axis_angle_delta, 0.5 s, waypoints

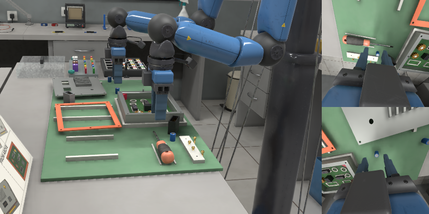R 483 -200 932, 0 1 -100, 0 -100 -1, 48. L 420 257 967, 0 0 -100, 0 -100 0, 41. Base. Camera 637 1238 1342, -21 -92 -34, -98 20 5

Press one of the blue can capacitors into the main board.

right position: 0.1 -0.2 -1.5; rotation: -0.97 -0.24 -0.05 0.5
left position: 0.0 0.0 0.0; rotation: 0.37 0.89 -0.27 0.2
base: 0.0 0.0 0.0
